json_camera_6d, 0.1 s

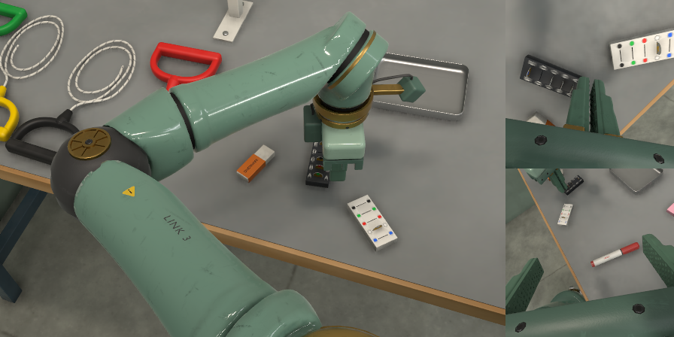R 396 -12 639, -55 5 83, 65 -59 47, 110. L 113 0 889, 6 59 81, -1 81 -59, 4. Camera 782, -6 -58 -81
{"right": {"position": [0.396, -0.012, 0.639], "rotation": [-0.516, -0.805, -0.292, 0.655, -0.591, 0.472], "gripper": 0.110}, "left": {"position": [0.113, 0.000, 0.889], "rotation": [0.998, -0.026, -0.055, -0.011, 0.810, -0.586], "gripper": 0.004}}

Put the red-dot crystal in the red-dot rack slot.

{"right": {"position": [0.396, -0.012, 0.639], "rotation": [-0.517, -0.805, -0.292, 0.654, -0.591, 0.471], "gripper": 0.110}, "left": {"position": [0.099, -0.013, 0.905], "rotation": [0.989, 0.077, -0.128, -0.136, 0.812, -0.567], "gripper": 0.007}}
